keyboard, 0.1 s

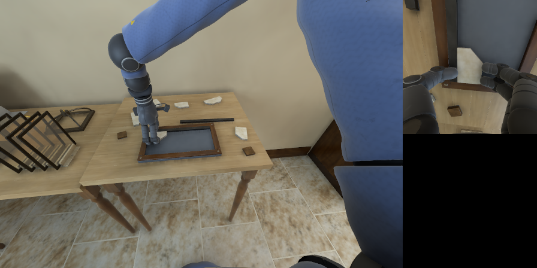R -206 460 486, 0 100 6, 11 6 -99, 45, tips 0 -35 160, 15 32 161, -15 32 160. Base. Head -6 43. Camera 485, 0 68 73, 100 0 0

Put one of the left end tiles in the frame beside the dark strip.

> d1 r9 w3 z7 thumb 0 -1 2 index 0 1 2 middle 0 1 2
